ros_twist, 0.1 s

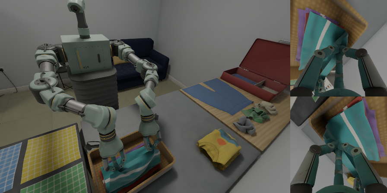R 730 -74 936, 38 0 -92, -46 87 -19, 0, tips 0 -11 146, 3 3 147, -6 4 146. L 727 106 939, 39 0 -92, 46 87 19, 0, tips 0 9 145, 5 -3 146, -9 -3 146. Base. Camera 959 -123 1492, -65 45 -61, 52 85 8

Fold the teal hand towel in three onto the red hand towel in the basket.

right_twist: {linear: {x: -0.033, y: 0.000, z: -0.022}, angular: {x: -0.01, y: 0.19, z: 0.00}}
right_gripper: {position: 0.041}
right_thumb: {thumb_x: 0.000, thumb_y: 0.000, thumb_z: 0.000}
right_index: {index_x: 0.000, index_y: 0.000, index_z: 0.000}
right_middle: {middle_x: 0.000, middle_y: 0.000, middle_z: 0.000}
left_twist: {linear: {x: -0.038, y: -0.004, z: -0.023}, angular: {x: -0.01, y: 0.19, z: 0.00}}
left_gripper: {position: 0.038}
left_thumb: {thumb_x: 0.000, thumb_y: 0.000, thumb_z: 0.000}
left_index: {index_x: 0.000, index_y: 0.000, index_z: 0.000}
left_middle: {middle_x: 0.000, middle_y: 0.000, middle_z: 0.000}
cmd_vel: {linear: {x: 0.000, y: 0.000}, angular: {z: 0.00}}
